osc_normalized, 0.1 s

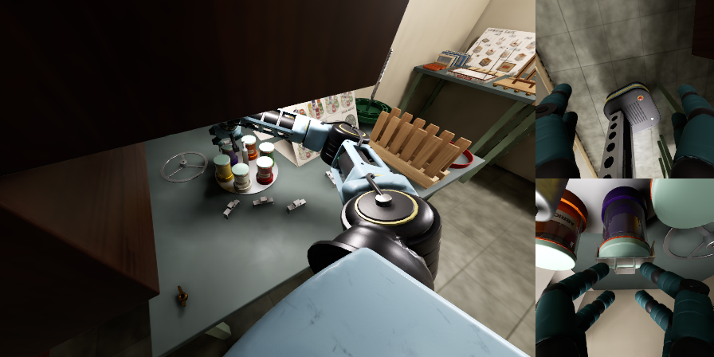R 629 -385 121, 60 -22 -77, 35 94 0, 33, tips 19 -25 131, 19 24 131, -19 20 130, -19 -20 130. L 203 498 132, 0 0 -100, 87 -50 0, 112, tips 19 66 131, 19 -66 131, -19 -66 131, -19 66 131. Base. Head -47 46. Camera 107 -58 515, 47 -51 -72, -73 -68 0

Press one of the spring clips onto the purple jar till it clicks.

[-0.012, 0.013, 0.063, 0.000, 0.002, 0.014, 0.55, 0.001, 0.006, -0.006, 0.000, -0.030, -0.005, 0.000, -0.036, -0.011, 0.000, 0.030, -0.010, 0.000, 0.000, 0.000, 0.000, 0.000, 0.000, -1.00, 0.000, 0.000, 0.000, 0.000, 0.000, 0.000, 0.000, 0.000, 0.000, 0.000, 0.000, 0.000, 0.000, 0.000, 0.000, 0.000, 0.000]
